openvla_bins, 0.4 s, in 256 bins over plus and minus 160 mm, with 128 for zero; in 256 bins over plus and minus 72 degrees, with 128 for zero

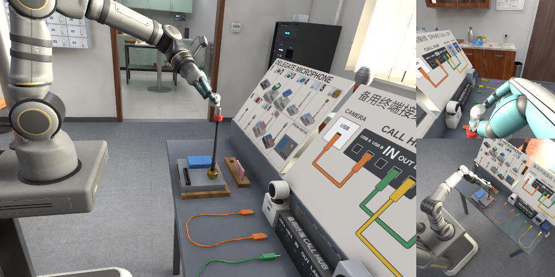R 15 -106 660, 62 71 34, 1 42 -91, 11, tips 13 22 104, 13 53 105, 6 38 53. Base. Camera 1266, 8 -90 -42

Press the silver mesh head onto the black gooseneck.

135 129 128 128 128 128 0 128 128 128 128 128 128 128 128 128 128 128 128
